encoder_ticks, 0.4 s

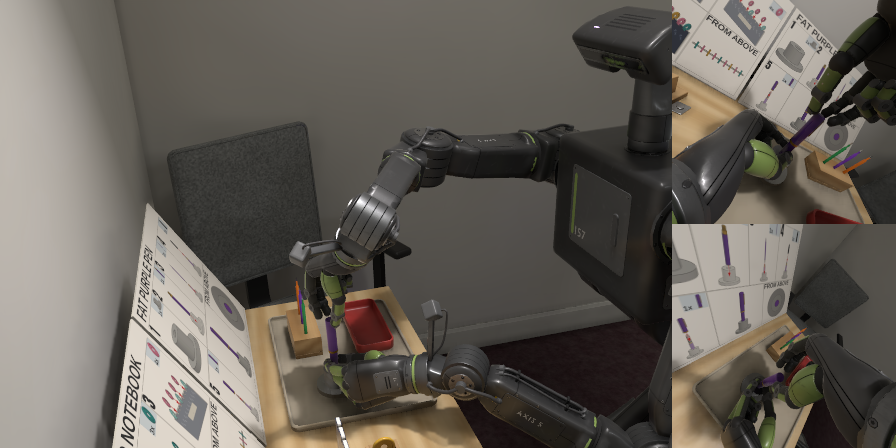R joints 102 -8 -97 53 -106 112 -56, 564 -7 147, 1 1 -100, 33 -94 0, 22, tips 15 30 123, 24 67 125, 6 68 125, -10 40 65, -21 39 59. L joints 19 12 -28 106 18 -38 82, 555 -8 57, 34 -90 -27, -94 -35 -1, 0, tips 15 -41 122, 16 -62 126, 7 -45 63, -10 -43 56, -22 -42 51. Torso joints 299. Base. Camera 721 919 723, -17 -90 -41, -97 22 -7
3206,1962,941,2646,847,3326,1412,22,15,30,123,24,67,125,6,68,125,-10,40,65,-21,39,59,2259,2186,1734,3250,2256,1617,2985,0,15,-41,122,16,-62,126,7,-45,63,-10,-43,56,-22,-42,51,299,0,0,2048

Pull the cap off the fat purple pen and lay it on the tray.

3154,1966,916,2666,830,3289,1449,27,15,26,124,24,67,126,6,69,125,-10,40,66,-21,39,60,2260,2187,1735,3249,2256,1617,2985,1,22,-78,99,27,-10,89,7,-45,63,-10,-43,56,-22,-42,51,299,0,0,2048
